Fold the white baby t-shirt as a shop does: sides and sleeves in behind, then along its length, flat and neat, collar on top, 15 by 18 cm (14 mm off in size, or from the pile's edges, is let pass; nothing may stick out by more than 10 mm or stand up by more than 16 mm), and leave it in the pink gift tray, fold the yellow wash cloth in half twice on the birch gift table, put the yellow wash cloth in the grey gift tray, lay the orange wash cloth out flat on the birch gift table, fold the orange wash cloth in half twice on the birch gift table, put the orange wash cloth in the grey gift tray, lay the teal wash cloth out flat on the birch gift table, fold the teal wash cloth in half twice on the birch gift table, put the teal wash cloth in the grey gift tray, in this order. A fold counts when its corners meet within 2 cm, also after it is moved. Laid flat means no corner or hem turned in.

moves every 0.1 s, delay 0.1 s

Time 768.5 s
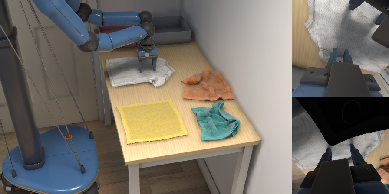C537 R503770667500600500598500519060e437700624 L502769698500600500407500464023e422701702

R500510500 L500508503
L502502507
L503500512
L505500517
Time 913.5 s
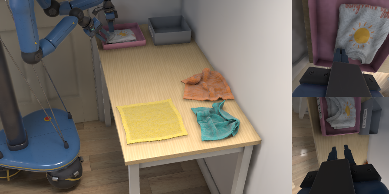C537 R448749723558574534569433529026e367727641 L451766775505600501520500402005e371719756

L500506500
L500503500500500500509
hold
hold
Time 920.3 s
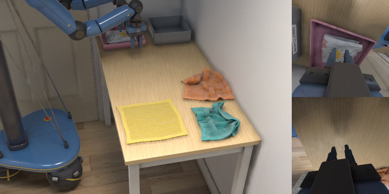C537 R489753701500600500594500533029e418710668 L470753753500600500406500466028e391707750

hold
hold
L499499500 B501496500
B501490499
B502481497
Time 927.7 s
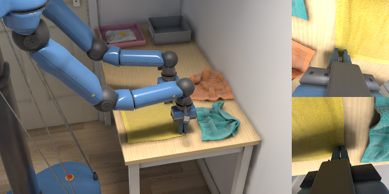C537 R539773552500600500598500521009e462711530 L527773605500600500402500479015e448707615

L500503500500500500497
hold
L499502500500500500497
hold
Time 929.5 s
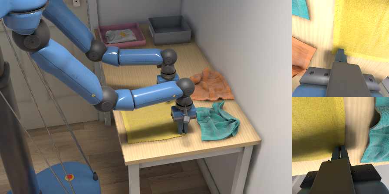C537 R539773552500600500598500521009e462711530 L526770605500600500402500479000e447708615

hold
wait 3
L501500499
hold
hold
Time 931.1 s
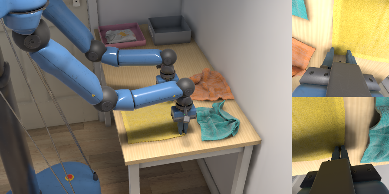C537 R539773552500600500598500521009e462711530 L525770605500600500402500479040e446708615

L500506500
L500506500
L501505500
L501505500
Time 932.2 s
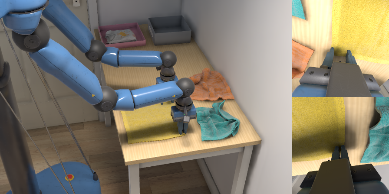C537 R539773552500600500598500521009e462711530 L525773605500600500402500479040e446708615

hold
L500504500500500500497
hold
hold
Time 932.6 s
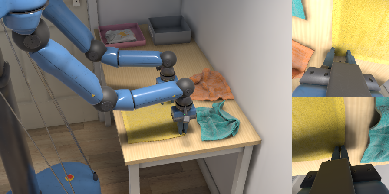C537 R539773552500600500598500521009e462711530 L526773605501600500402500479038e446708615

hold
L500504500501500500497
hold
L500504500500500500497
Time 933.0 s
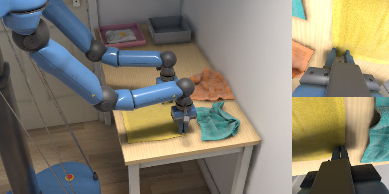C537 R539773552500600500598500521009e462711530 L526773605501600500402501479031e446708615

hold
L500504500500500501497
hold
L499504500500500500497
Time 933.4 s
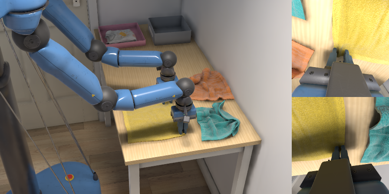C537 R539773552500600500598500521009e462711530 L526773605500600500402500479025e447708615

hold
L499504500500500500497
hold
L500504500500500500497
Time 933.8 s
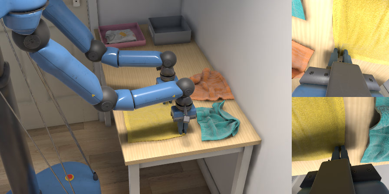C537 R539773552500600500598500521009e462711530 L526773605501600500402500479020e446708615

hold
L500504500500500501497
hold
L500504501500500500497
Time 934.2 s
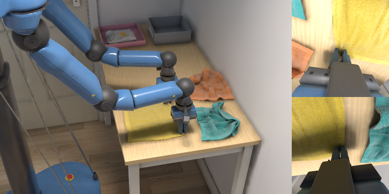C537 R539773552500600500598500521009e462711530 L526773605500600500402500479015e447708615

hold
L499504500500500500497
hold
hold
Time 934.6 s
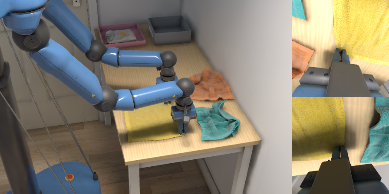C537 R539773552500600500598500521009e462711530 L526773605501600500402501479010e447708615

hold
R497498499500500499497 L497500500501500499497
R494493499501500497500 L494495500501501498500
R491490498501501496500 L492491499501501497500
R489487498501501496500 L491489499501500496497
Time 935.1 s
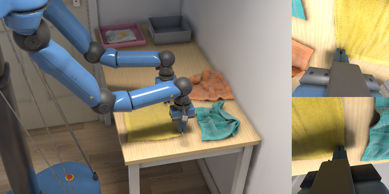C537 R537771552503600501598497521004e459713529 L524771605503600501402503480006e444710615

R488485498501500495500 L490488499501500495500
R488485498501500495500 L490486498501500495500
R487485498501501495500 L490486498501500495500
R486485497501501495500 L489486498501501494500
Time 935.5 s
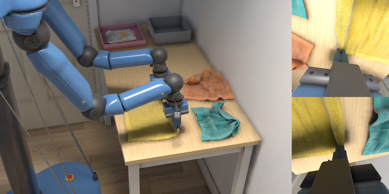C537 R532764551511599502597489520004e451717527 L520765604510599502403510480004e437715615

R485485497501500494500 L488486498501501494507
R484484497501500494500 L487486498502500494500
R482484497501501494500 L486486498502500494500
R482485496501501494500 L486486497501501493500
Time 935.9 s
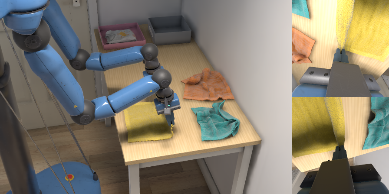C537 R524757550521598504596479518004e439723524 L514758603520598504404521481004e426720615

R481487496501500494500 L485487497501501493500
R480489497501500494500 L484489497501500494500
R480491497501501493500 L484492497501500494500
R480493496501501493500 L484495497502501493500
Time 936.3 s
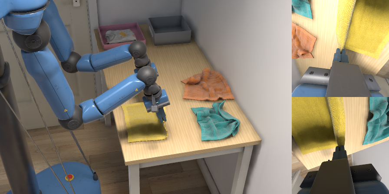C537 R517752548529596505594470518004e431725522 L508754602529596505406529482005e418723616

R480498496502500493500 L484498497502501493500
R480502497502500494497 L484501497501500493500
R480505497501501494500 L484505497501500493500
R480508496501501493500 L484507497501501493500
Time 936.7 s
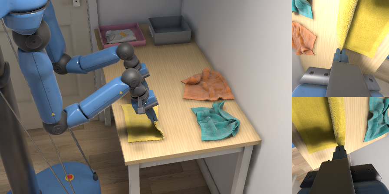C537 R508751547539592507591461516004e417727518 L501753601539592507410540484005e407726617

R480510496501500493507 L485509498501501493500
R481511497501500493507 L486510498501501493500
R482513497501501493500 L486511497502500494500
R484514497501501494500 L487511497501500494500
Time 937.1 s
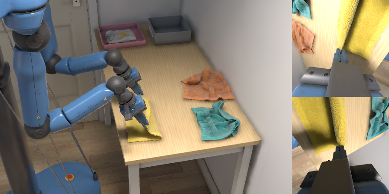C537 R499756545548587508586451515003e402726512 L494758600548587508414549486005e395727620

R485513497501500494500 L488512498501501494500
R486513497501500494500 L489512498501501494500
R487513498501500494500 L489512498501500494500
R488513498501501495500 L490512498501500495500
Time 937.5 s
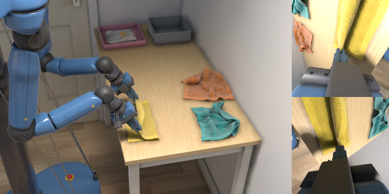C537 R493762544556583509581444514003e390724505 L489763599556582509419557487005e385727624

R489512498501501495500 L491511499501501495500
R490512498501500495500 L492510499501501495500
R491511498501500496500 L493509499500500496500
R492509499501500497500 L494508499500500497500
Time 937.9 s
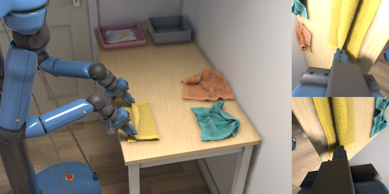C537 R488767543562578509577437512003e383721499 L485768598562578510423563488005e378726628

R496505500 L497505499
hold
R500500500
hold
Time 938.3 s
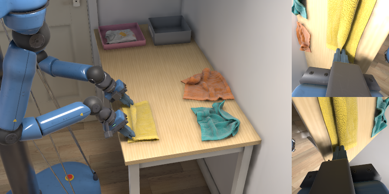C537 R487769543563577510576436512003e380719497 L484769598563577509424564488005e376725629

hold
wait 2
R501500499
hold
hold
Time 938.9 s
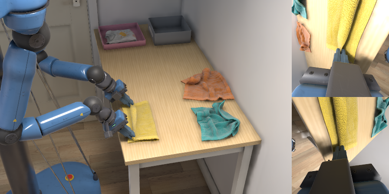C537 R487769543563577510576436512003e380719498 L484769598563577509424564488005e376726629

hold
R500500500500500499521 L500500500500500499519
hold
hold
hold
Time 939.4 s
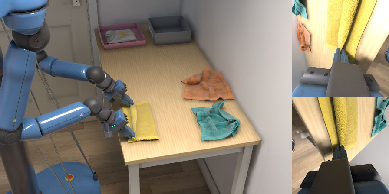C537 R487769543564576510575435512010e380719497 L484769598564576509424564488005e376725629

hold
hold
hold
hold
R497497499 L497498500
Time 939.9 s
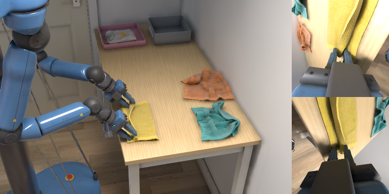C537 R487769543564576510575435512024e380719497 L484769598564576509425565488023e376725629

R494494499 L495494499
R491492498 L491492498
R487491497 L486491497
R484488497 L484488497
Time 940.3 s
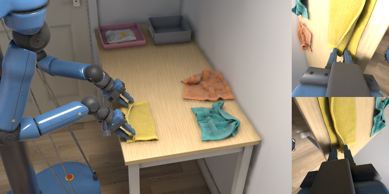C537 R484767543564576510575435512024e378718495 L482767597564576509425565488024e375725631

R484485497 L485485497
R489482498 L489483498
R495481499 L495481499
R499481500 L499481500
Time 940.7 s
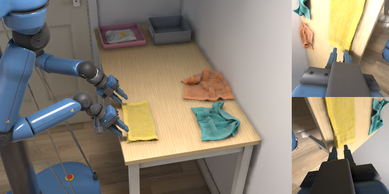C537 R478761541564576510575435512024e375715490 L476761596564576509425565488024e372724634

R501483500 L501482500
R501486500 L501485500
R501489500 L501489500
R500494500 L500494500
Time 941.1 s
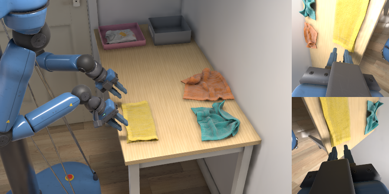C537 R478753541564576510575435512024e375715490 L476753596564576509425565488024e373724634

hold
hold
hold
R501500504501502502526 L500500502500499501500
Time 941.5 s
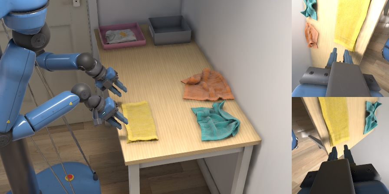C537 R478752541564576510575435512024e375715490 L476752596564576509425565488024e373724634

R501501508502504503500 L499499505499499501500
R502502511503506504500 L499498508498499502500
R502502514503508505500 L498498510498498502500
R503502518504510506500 L498497512497497502500
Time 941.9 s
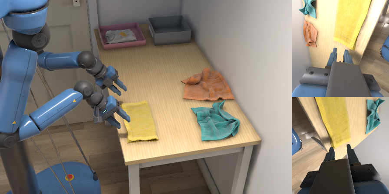C537 R479753545561579508579439504048e380718491 L475751599562578509423563486024e372724633

R503503519505511507500 L498497513497497503500
R503503519505511508500 L499497513497497503500
R503502519505510507500 L499497513497497502500
R502503518505510507500 L499498513497497502500
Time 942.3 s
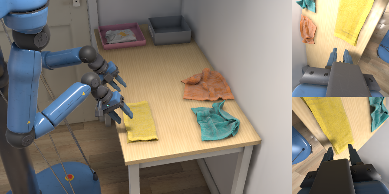C537 R480754554552585504585449485050e394723498 L474750605558581508422558479024e369724631

R502503518506511507500 L499498513497497503500
R503503517506511507500 L499498513497497503500
R503503517505510508500 L499499513497497503500
R502503517505510508500 L499499512497497503500
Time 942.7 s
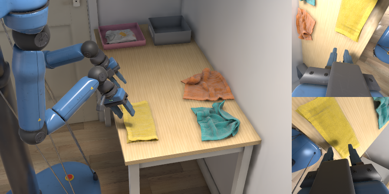C537 R481755561545589504585459469050e400725503 L474749610555583507420554473024e369724629

R502503516505511507500 L500498512497497503500
R502503515505511507500 L500499513497497502500
R502503515505510507500 L500499513497497502500
R502503515505511507500 L500499512497497503500
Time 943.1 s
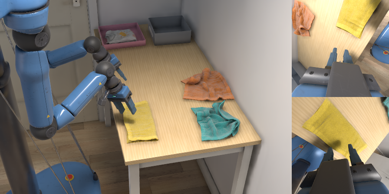C537 R482757568535594504583471452050e407727511 L474749616551586505420550467024e369724625

R502503514504511506500 L500499512497497503500
R502502514503512505500 L500499512496497503500
R502502515502512505500 L501499512497497503500
R502502515501512505500 L501499512497497503500
